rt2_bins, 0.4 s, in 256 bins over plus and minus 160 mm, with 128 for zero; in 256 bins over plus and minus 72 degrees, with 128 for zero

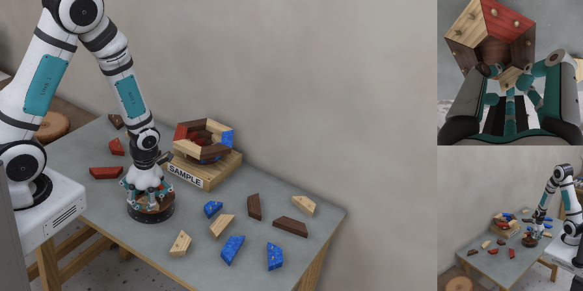R 380 -113 70, 5 2 -100, -90 -43 -5, 34, tips 0 -31 151, 26 -8 108, 12 18 148, -13 18 148, -25 -9 108. Base. Camera -464 -790 1048, 72 39 -58, 52 -85 8

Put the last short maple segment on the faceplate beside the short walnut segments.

0 128 128 124 128 128 128 225 128 128 128 128 128 128 128 128 128 128 128 128 128 128 128 128 128 128
